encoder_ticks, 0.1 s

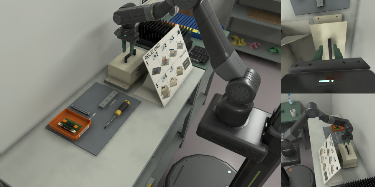R joints 2 51 62 1 67 -91, 675 -81 187, 0 1 -100, 100 -2 0, 35. Torso joints 527. Base. Camera 74 901 934, 34 -66 -68, -87 -50 5
2067,2628,2749,2054,2816,1013,35,527,0,0,2048

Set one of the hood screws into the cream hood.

2017,2624,2780,2067,2791,1058,31,527,0,0,2048
